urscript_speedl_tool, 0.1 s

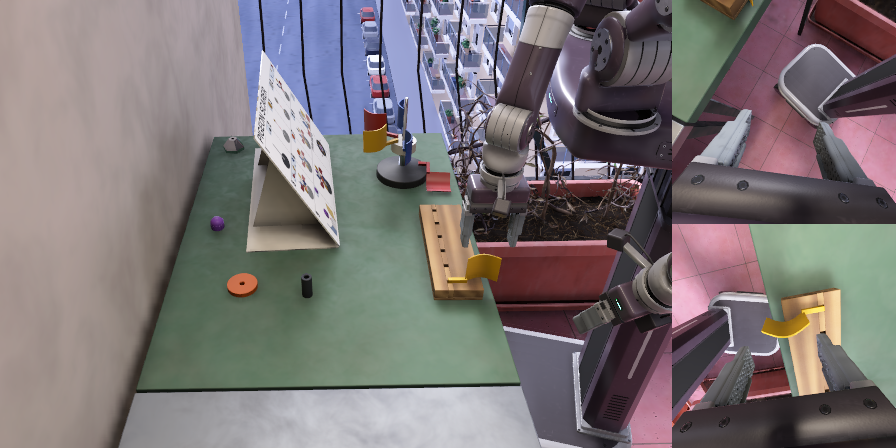R 266 665 825, 0 100 2, -100 0 1, 74. L 421 698 660, -17 87 45, 94 0 34, 74. Base. Camera 781, -1 61 79, 100 1 0

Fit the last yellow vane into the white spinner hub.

speedl(in_tool([0.010, -0.007, 0.010, 0.00, 0.00, 0.00]), a=5) # right
rq_move(56) # right
speedl(in_tool([0.000, 0.000, 0.000, 0.00, 0.00, 0.00]), a=5) # left
rq_move(55) # left
set_base([0.000, 0.000, 0.00])
